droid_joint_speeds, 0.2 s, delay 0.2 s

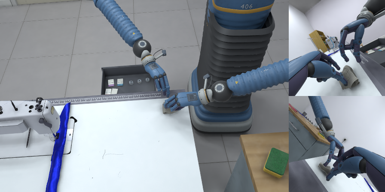R joints 71 100 -84 136 -7 -11 90, 549 -413 158, 49 28 -83, 76 34 56, 16, tips 16 19 145, 15 64 142, 6 36 76, -9 31 70. L joints 105 4 -114 93 22 2 91, 610 -387 136, -16 -52 -84, -27 84 -47, 19, tips 15 -17 145, 15 -67 142, 6 -34 81, -9 -32 70. Torso joints 231. Camera 1383 -429 1148, -64 -6 -77, -3 100 -5

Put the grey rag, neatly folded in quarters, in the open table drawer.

[-0.64, 0.04, 0.63, -0.09, 0.31, 0.27, -0.25, 0.86, 0.000, 0.000, 0.000, 0.000, 0.000, 0.000, 0.000, 0.000, 0.000, 0.000, 0.000, 0.000, 0.00, 0.00, 0.00, 0.00, 0.00, 0.00, 0.00, 0.79, -0.001, 0.003, -0.005, 0.000, 0.000, 0.000, 0.000, 0.000, 0.000, 0.000, 0.000, 0.000, 0.000]
